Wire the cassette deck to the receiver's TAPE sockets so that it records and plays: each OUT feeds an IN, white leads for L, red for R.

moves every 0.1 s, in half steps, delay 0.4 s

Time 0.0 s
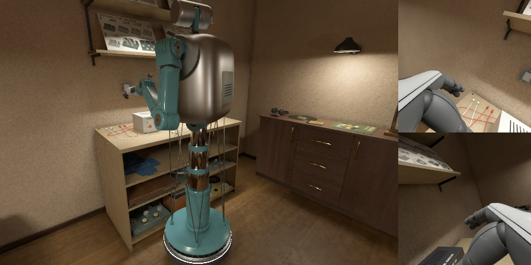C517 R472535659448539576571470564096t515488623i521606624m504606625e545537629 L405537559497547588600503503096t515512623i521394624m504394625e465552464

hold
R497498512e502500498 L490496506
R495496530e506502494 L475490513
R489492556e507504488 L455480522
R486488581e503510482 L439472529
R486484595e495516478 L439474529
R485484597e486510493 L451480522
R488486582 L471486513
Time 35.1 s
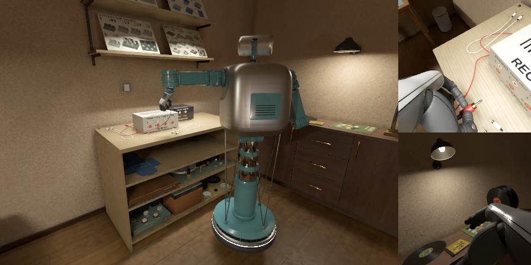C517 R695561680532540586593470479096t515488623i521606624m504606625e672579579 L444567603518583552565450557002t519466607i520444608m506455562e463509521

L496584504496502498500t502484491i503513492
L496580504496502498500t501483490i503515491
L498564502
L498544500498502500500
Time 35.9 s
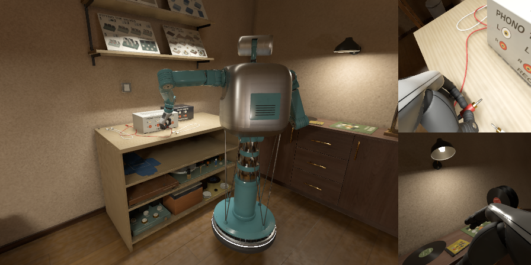C517 R695561680532540586593470479096t515488623i521606624m504606625e672579579 L443602604524585547565450557002t520466607i519444608m506455563e455511535

hold
hold
hold
L489500512502502500500
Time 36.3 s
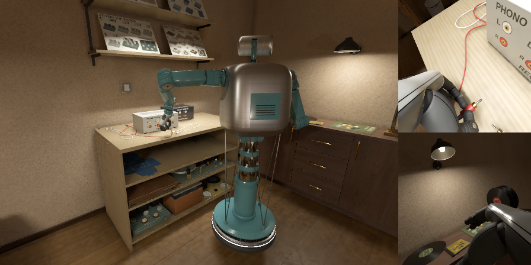C517 R695561680532540586593470479096t515488623i521606624m504606625e672579579 L443603604524585547566450557002t520466607i519444608m506455562e455511536

L479498525504504502500
L468498535504506502500
L466498538504508502500
L468500535504508502500
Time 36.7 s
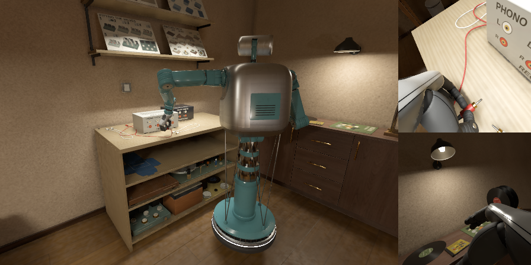C517 R695561680532540586593470479096t515488623i521606624m504606625e672579579 L443603605524585547566450557002t520467607i519444608m506455562e455511536

L477500527502506502500
L487498513
L496498506
hold
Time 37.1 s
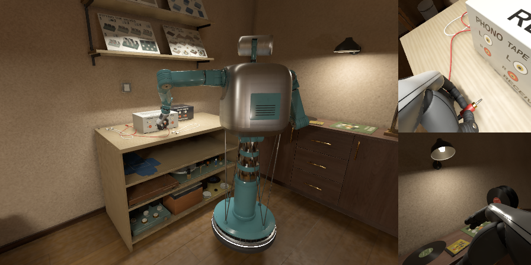C517 R695561680532540586593470479096t515488623i521606624m504606625e672579579 L436603612525584548569450552002t520467607i519444608m506455562e453511541

hold
L490500510
L479502523
L473502531
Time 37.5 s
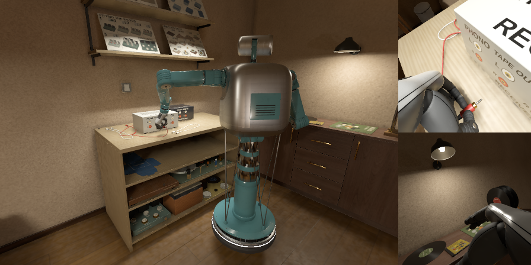C517 R695561680532540586593470479096t515488623i521606624m504606625e672579579 L434603615525584548570450550002t520467607i519444608m506455562e452511544

L473500531
L479500525
L485500517
L487500513t499492496m500500501
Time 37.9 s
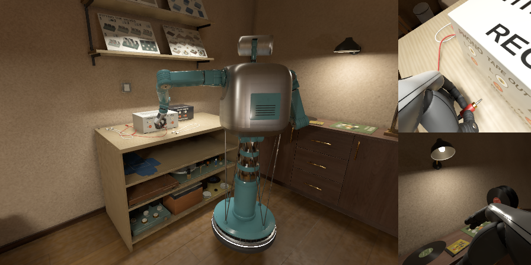C517 R695561680532540586593470479096t515488623i521606624m504606625e672579579 L431603618525584548570450550002t520467607i519444608m506455562e451512546

L489500512
L492500510
L494500508
L496498506
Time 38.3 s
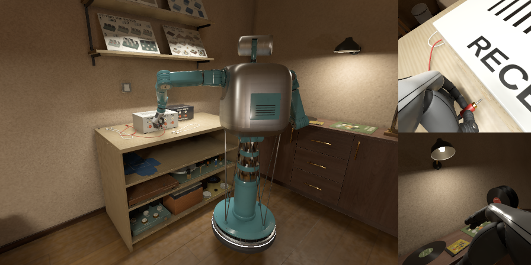C517 R695561680532540586593470479096t515488623i521606624m504606625e672579579 L427603623525584548570450550002t520467607i519444608m506455562e450512552

L498498504
Lt500490495i502509495
Lt500488494i502510494
Lt501487492i503512492
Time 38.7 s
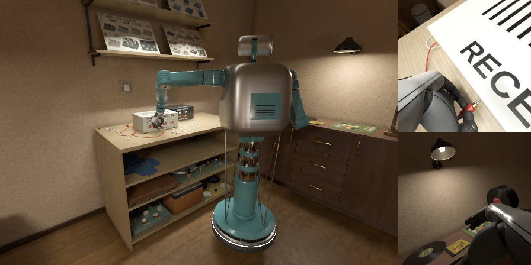C517 R695561680532540586593470479096t515488623i521606624m504606625e672579579 L425603624525584548570450550002t519466607i518444608m506455563e450512555

L498500504t501485491i503514491
L494500510t501483490i503515490
L491500514
L491500514
